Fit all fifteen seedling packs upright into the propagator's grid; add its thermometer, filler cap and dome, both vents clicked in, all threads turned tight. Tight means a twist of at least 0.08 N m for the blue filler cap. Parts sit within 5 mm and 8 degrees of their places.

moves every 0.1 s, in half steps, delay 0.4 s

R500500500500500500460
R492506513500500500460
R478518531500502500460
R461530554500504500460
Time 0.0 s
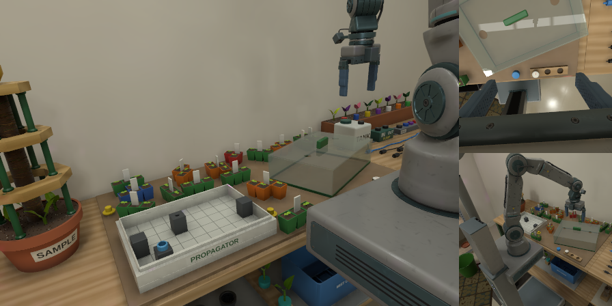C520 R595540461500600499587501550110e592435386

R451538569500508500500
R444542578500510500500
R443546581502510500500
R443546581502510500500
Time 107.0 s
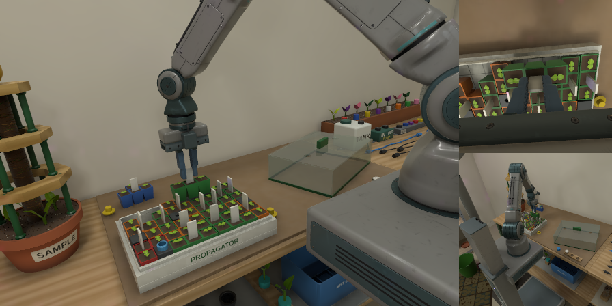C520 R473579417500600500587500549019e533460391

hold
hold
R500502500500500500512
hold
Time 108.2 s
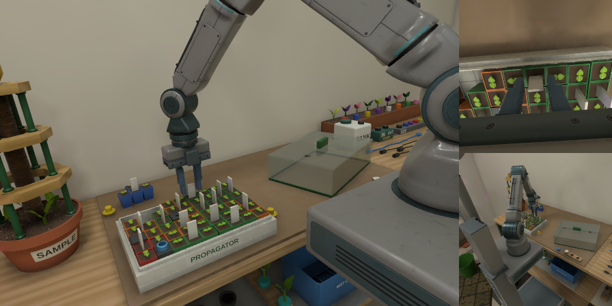C520 R473588416500600500587500550031e529465393

R397490555509492507500
R397496557511490509500
R395500557513490508500
R393506555511492509500
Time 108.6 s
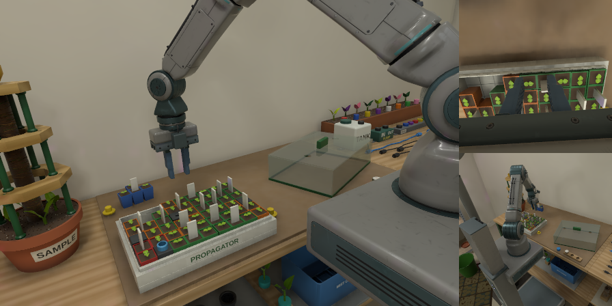C520 R466578420499600502586500551031e529464392

R398510550509494507500
R419518542509494505500
R443522528507496505500
R470514514
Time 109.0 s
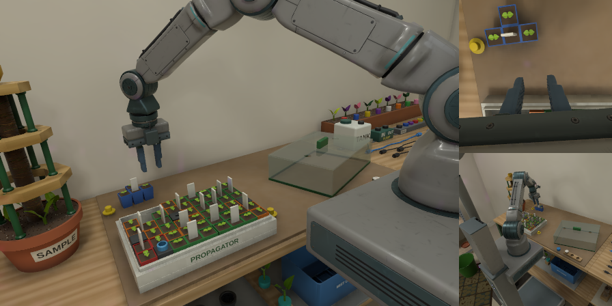C520 R442577433494599510582500557031e520477395

hold
R498500500
hold
R500506500500500500497
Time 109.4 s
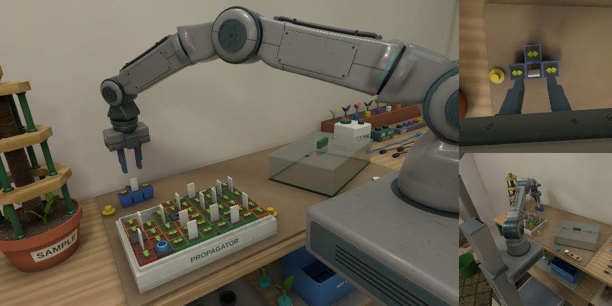C520 R428581441490599514581500559031e511497397

R502524498
R502546498500502500497
R502554498
R500544500500502500497
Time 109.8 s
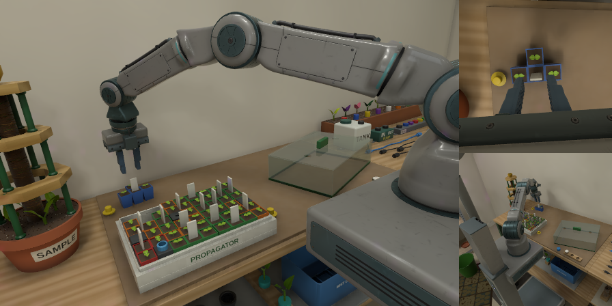C520 R427581441489598514581500559031e510499398

R500528500500500500500
R500514500500500500497
R500506500
R500504500500500500497
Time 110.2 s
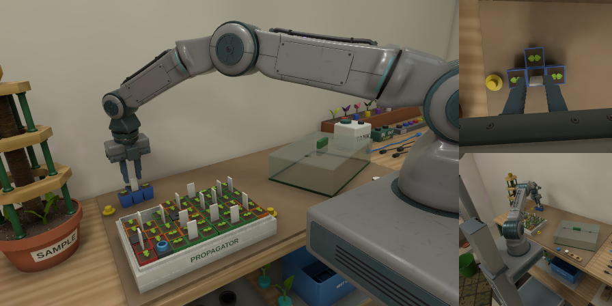C520 R427590441490598514581500558022e509503398

hold
hold
hold
hold
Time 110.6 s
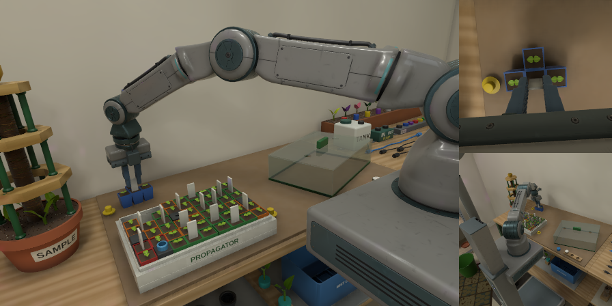C520 R427592441490598514581500558020e509505398

hold
R503480494500492498500
R508458485499482496500
R513448474501464492497
R517460465500446488500
R517476463500436486500
R515482466498432488500
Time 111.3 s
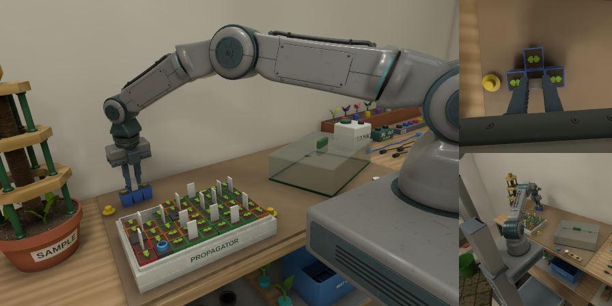C520 R427590440490599513579500561018e509504398

R516486468498432488500
R514486470497432490500
R514490470497432490500
R514490472497432490500
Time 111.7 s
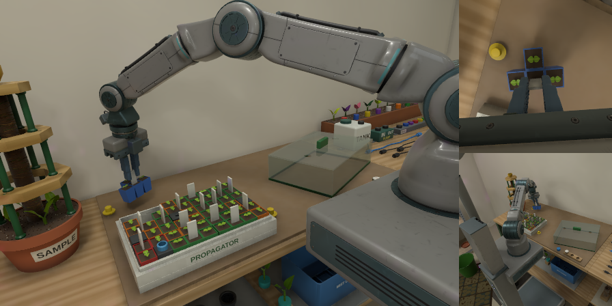C520 R430583433493599510551495586018e512495397

R513490474497432490500
R512492472495432493500
R513492474495432493500
R513490474495432495500
